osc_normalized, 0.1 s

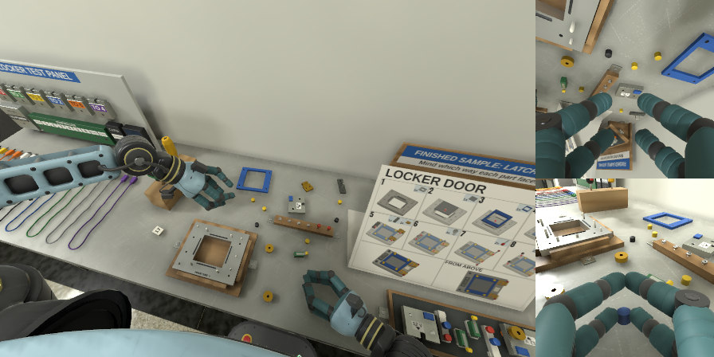R 281 -50 51, 51 81 -29, 85 -53 0, 0, tips 18 -6 130, 19 7 130, -19 12 131, -19 -13 131. L 409 210 161, 29 -57 -77, 89 46 0, 21, tips 19 18 131, 19 -19 131, -19 -18 131, -19 18 131. Base. Camera 126 19 613, 61 16 -77, 25 -97 0

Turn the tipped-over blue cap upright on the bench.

[-0.004, -0.004, -0.008, 0.042, -0.038, -0.098, 1.00, 0.000, 0.000, 0.000, 0.000, 0.000, 0.000, 0.000, 0.000, 0.000, 0.000, 0.000, 0.000, 0.000, 0.000, 0.000, 0.000, 0.000, 0.000, 0.63, 0.000, 0.000, 0.000, 0.000, 0.000, 0.000, 0.000, 0.000, 0.000, 0.000, 0.000, 0.000, 0.000, 0.000, 0.000]
